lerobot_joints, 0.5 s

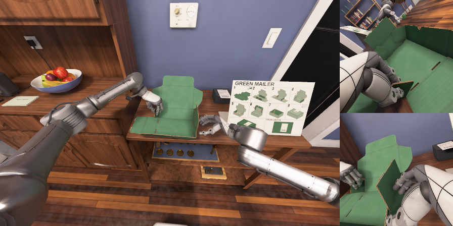R joints 24 60 -48 128 15 -34 110, 595 -127 894, 13 81 -58, 99 -12 6, 59, tips 13 14 134, 25 89 135, 6 88 135, -12 89 132. L joints 63 41 -48 76 105 -74 -65, 729 130 859, 7 -11 -99, 20 98 -10, 0, tips 17 -40 133, 25 -53 135, 7 -54 135, -11 -54 131. Torso joints 657. Base. Camera 165 5 1365, 74 5 -67, 7 -100 0
{"right_j1.pos": 24.4, "right_j2.pos": 59.8, "right_j3.pos": -47.6, "right_j4.pos": 128.4, "right_j5.pos": 15.2, "right_j6.pos": -34.1, "right_j7.pos": 109.6, "right_grip.pos": 57, "right_thumb_x.pos": 12.5, "right_thumb_y.pos": 13.7, "right_thumb_z.pos": 134.0, "right_index_x.pos": 25.4, "right_index_y.pos": 89.2, "right_index_z.pos": 135.4, "right_middle_x.pos": 6.3, "right_middle_y.pos": 88.2, "right_middle_z.pos": 135.4, "right_ring_x.pos": -11.6, "right_ring_y.pos": 89.1, "right_ring_z.pos": 131.6, "left_j1.pos": 62.9, "left_j2.pos": 41.1, "left_j3.pos": -47.6, "left_j4.pos": 75.8, "left_j5.pos": 105.2, "left_j6.pos": -74.4, "left_j7.pos": -65.3, "left_grip.pos": 0, "left_thumb_x.pos": 16.9, "left_thumb_y.pos": -40.2, "left_thumb_z.pos": 133.4, "left_index_x.pos": 24.7, "left_index_y.pos": -52.8, "left_index_z.pos": 135.0, "left_middle_x.pos": 7.0, "left_middle_y.pos": -54.2, "left_middle_z.pos": 134.8, "left_ring_x.pos": -10.9, "left_ring_y.pos": -54.1, "left_ring_z.pos": 131.1, "t1.pos": 657.4, "forward.pos": 0.0, "left.pos": 0.0, "turn_left.pos": 0.0}

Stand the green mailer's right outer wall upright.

{"right_j1.pos": 18.3, "right_j2.pos": 56.3, "right_j3.pos": -44.6, "right_j4.pos": 125.6, "right_j5.pos": 7.7, "right_j6.pos": -25.9, "right_j7.pos": 105.0, "right_grip.pos": 69, "right_thumb_x.pos": 12.0, "right_thumb_y.pos": 8.3, "right_thumb_z.pos": 134.0, "right_index_x.pos": 25.2, "right_index_y.pos": 96.3, "right_index_z.pos": 135.4, "right_middle_x.pos": 6.3, "right_middle_y.pos": 93.7, "right_middle_z.pos": 135.4, "right_ring_x.pos": -11.6, "right_ring_y.pos": 93.9, "right_ring_z.pos": 131.6, "left_j1.pos": 62.9, "left_j2.pos": 40.9, "left_j3.pos": -47.7, "left_j4.pos": 75.7, "left_j5.pos": 105.2, "left_j6.pos": -74.5, "left_j7.pos": -65.4, "left_grip.pos": 0, "left_thumb_x.pos": 11.9, "left_thumb_y.pos": -76.2, "left_thumb_z.pos": 115.4, "left_index_x.pos": 17.7, "left_index_y.pos": -27.4, "left_index_z.pos": 120.3, "left_middle_x.pos": 6.5, "left_middle_y.pos": -49.9, "left_middle_z.pos": 132.8, "left_ring_x.pos": -10.8, "left_ring_y.pos": -51.7, "left_ring_z.pos": 130.4, "t1.pos": 657.3, "forward.pos": -0.1, "left.pos": 0.0, "turn_left.pos": 0.0}
